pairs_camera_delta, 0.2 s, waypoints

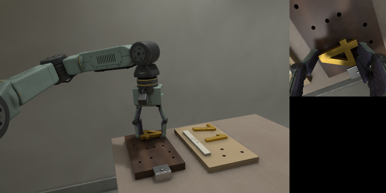R 21 110 639, 8 96 26, -97 2 24, 67. Camera 320, -8 -96 -26

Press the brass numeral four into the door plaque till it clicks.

position x=+1 y=+10 z=+2 grip=-9
